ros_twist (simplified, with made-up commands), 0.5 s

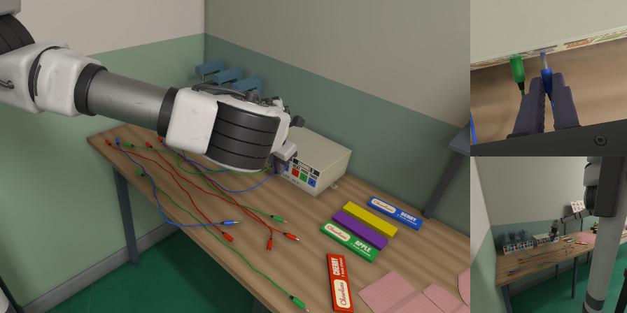R 808 -127 55, 35 0 -94, 0 -100 0, 10. Base. Camera 152 -550 631, 61 55 -58, 70 -71 6

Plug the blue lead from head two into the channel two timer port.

twist: {linear: {x: 0.025, y: 0.001, z: 0.000}, angular: {x: 0.01, y: -0.03, z: 0.00}}
gripper: {position: 0.000}
cmd_vel: {linear: {x: 0.000, y: 0.000}, angular: {z: 0.000}}
